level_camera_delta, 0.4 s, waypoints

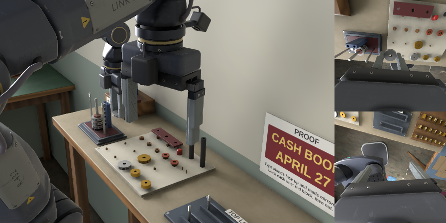R -10 267 555, 0 100 0, 78 0 -62, 110. L -136 461 1045, 0 100 0, 54 0 -84, 35. Camera 567, 0 41 91, 100 0 0

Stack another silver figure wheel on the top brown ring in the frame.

R500500500500500500500 L444462561500500500465
